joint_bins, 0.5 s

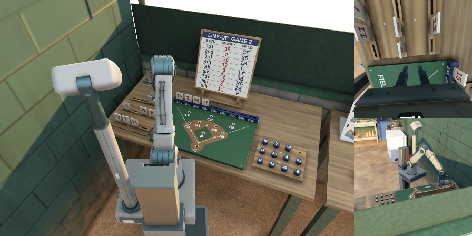R joints 2 35 13 101 -10 44 -52, 575 77 917, 1 2 -100, 93 -37 0, 26. Torso joints 525. Base. Camera -600 -130 1990, 70 7 -71, 4 -100 -5

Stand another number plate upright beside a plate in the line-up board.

105 132 126 128 124 125 152 60 128 128 128 128
